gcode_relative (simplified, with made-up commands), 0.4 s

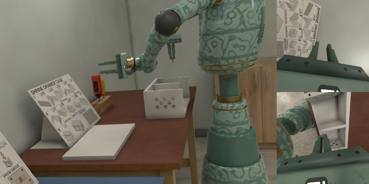R 283 9 1096, 0 -2 -100, 99 13 0, 6. L 515 386 1111, 96 27 -1, 1 0 100, 26. Base. Camera -166 1721 1297, 35 -91 -21, -93 -34 -11

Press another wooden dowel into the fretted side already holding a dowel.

T1 G91 G1 X-27.7 Y95.0 Z-17.9 A0.0 B0.0 C0.0 S0.0
